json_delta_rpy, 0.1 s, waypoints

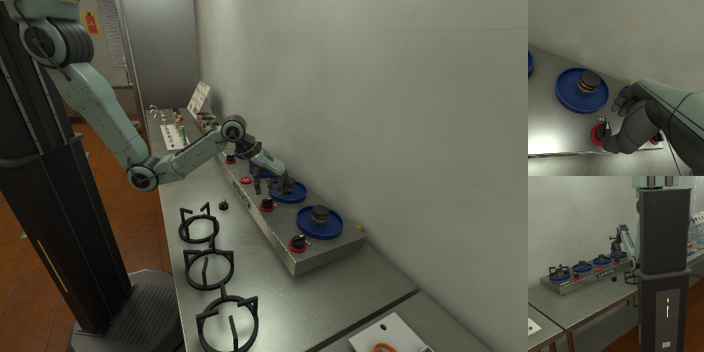R 651 72 149, -1 0 -100, 99 12 -1, 57, tips 20 16 149, 31 93 150, 8 93 150, -13 48 79. Base. Camera 688 -643 603, -8 87 -48, 99 11 4

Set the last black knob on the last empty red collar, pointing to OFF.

{"arm": {"position": {"x": -36.6, "y": 12.3, "z": 1.3}, "rotation": {"roll": 0.2, "pitch": -0.2, "yaw": 8.8}, "grip": 0.48, "thumb": {"thumb_x": -0.4, "thumb_y": 2.3, "thumb_z": -0.8}, "index": {"index_x": -0.1, "index_y": -0.9, "index_z": -0.5}, "middle": {"middle_x": 0.0, "middle_y": 0.0, "middle_z": -0.1}, "ring": {"ring_x": 0.0, "ring_y": 0.0, "ring_z": 0.1}}, "base": {"forward": -0.2, "left": 0.0, "turn_left": 0.0}}
